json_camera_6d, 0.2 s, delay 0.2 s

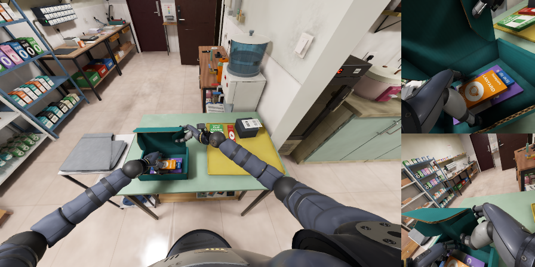R -120 20 687, -87 41 27, -16 -75 64, 31, tips 15 27 124, 23 85 126, 6 60 125, -10 41 62, -21 39 57. L -217 177 742, 20 61 77, 3 78 -63, 96, tips 15 10 123, 24 -105 124, 6 -104 127, -10 -40 66, -21 -39 60. Base. Head -8 48. Camera 1487, 0 -67 -74
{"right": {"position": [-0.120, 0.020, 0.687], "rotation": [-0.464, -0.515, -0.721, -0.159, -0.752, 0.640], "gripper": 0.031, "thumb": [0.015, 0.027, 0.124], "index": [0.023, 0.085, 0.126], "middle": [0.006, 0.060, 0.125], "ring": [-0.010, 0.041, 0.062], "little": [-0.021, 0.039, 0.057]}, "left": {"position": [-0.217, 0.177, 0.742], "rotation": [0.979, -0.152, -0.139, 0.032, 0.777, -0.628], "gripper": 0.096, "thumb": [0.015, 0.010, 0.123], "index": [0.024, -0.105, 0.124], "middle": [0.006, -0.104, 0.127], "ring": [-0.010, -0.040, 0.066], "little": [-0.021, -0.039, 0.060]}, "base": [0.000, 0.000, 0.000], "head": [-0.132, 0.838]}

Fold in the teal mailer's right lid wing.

{"right": {"position": [-0.122, 0.020, 0.687], "rotation": [-0.464, -0.516, -0.720, -0.160, -0.751, 0.641], "gripper": 0.011, "thumb": [0.015, 0.039, 0.121], "index": [0.023, 0.077, 0.125], "middle": [0.005, 0.050, 0.122], "ring": [-0.010, 0.041, 0.060], "little": [-0.021, 0.040, 0.054]}, "left": {"position": [-0.217, 0.185, 0.746], "rotation": [0.978, -0.156, -0.136, 0.032, 0.765, -0.643], "gripper": 0.096, "thumb": [0.015, 0.007, 0.123], "index": [0.024, -0.105, 0.124], "middle": [0.006, -0.106, 0.125], "ring": [-0.010, -0.040, 0.065], "little": [-0.021, -0.039, 0.060]}, "base": [0.000, 0.000, 0.000], "head": [-0.131, 0.838]}
